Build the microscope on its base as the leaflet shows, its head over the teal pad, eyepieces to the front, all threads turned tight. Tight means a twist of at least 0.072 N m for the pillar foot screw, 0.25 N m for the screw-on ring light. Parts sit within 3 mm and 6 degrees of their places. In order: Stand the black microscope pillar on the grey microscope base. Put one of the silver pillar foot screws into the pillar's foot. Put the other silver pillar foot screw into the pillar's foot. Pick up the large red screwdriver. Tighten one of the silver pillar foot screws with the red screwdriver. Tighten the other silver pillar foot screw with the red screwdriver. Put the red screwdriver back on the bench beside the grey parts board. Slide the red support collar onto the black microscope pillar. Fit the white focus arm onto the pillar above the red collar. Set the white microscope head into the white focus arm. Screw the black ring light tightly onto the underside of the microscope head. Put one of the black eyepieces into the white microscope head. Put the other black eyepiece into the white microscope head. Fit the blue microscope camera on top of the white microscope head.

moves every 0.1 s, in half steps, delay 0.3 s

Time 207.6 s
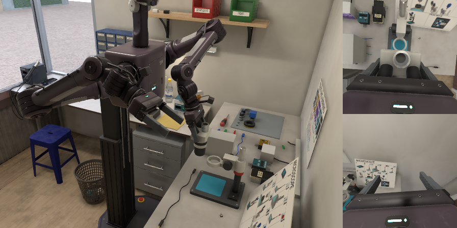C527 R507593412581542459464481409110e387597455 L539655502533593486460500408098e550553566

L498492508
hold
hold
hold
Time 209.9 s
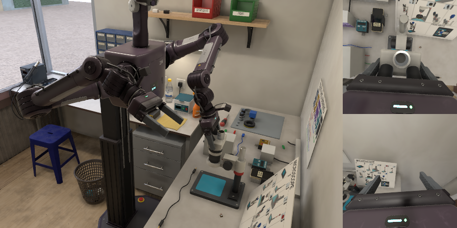C527 R507593412581542459464481409110e387597456 L555660495532594487461500408098e553557566

L496500503e499504493
Le499500497
hold
hold
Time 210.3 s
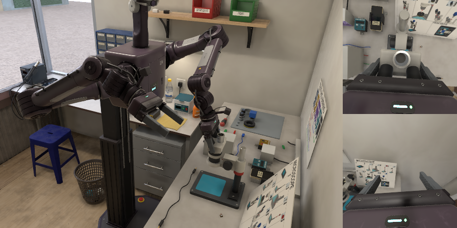C527 R507593412581543459464481409110e387598455 L555663495532594487461501408098e553559565

L498510504
L498528504
L497526505
L498512504
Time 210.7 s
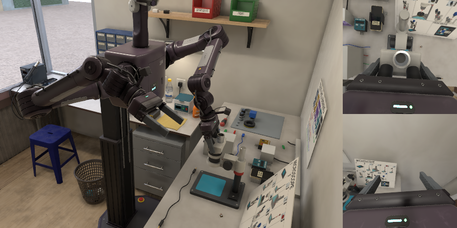C527 R507593412581542459464481409110e387598456 L555664495532594487461500408098e553559565

L496502503
hold
hold
hold
